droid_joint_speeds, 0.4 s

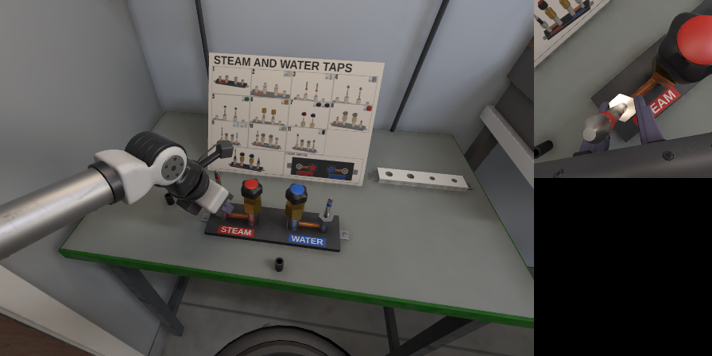R joints -108 110 86 135 72 53 3, 588 162 65, 38 -20 -90, -47 -88 0, 28. Torso joints 572. Base. Head 8 46. Camera 250 12 515, 69 10 -72, 15 -99 0

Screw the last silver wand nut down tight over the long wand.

[0.05, -0.16, -0.02, -0.13, -0.16, 0.20, 0.59, 0.83, 0.000, 0.000, 0.000, 0.000, 0.00, 0.00]
